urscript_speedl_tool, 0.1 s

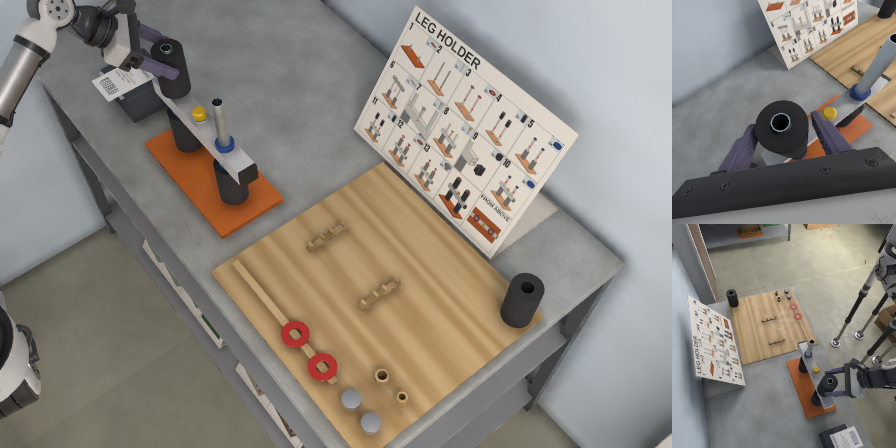R -311 995 1033, 73 66 17, 22 0 -97, 71. Camera 2039, 0 83 55, 100 0 0

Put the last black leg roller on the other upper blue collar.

speedl(in_tool([0.052, -0.004, -0.122, 0.00, 0.00, 0.00]), a=5)
rq_move(91)
